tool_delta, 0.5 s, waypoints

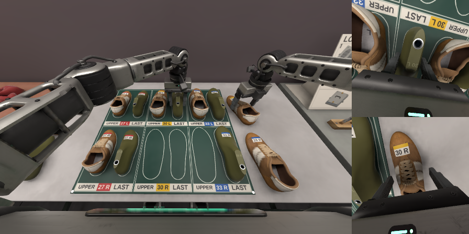R 317 407 383, 0 100 0, 98 0 21, 95. L 8 411 398, 0 99 -16, -100 0 0, 53. Base. Head 0 53. Camera 447, 0 80 61, 100 0 0

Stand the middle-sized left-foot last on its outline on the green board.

R500499518500500502468 L498500511500500500512 B500500500
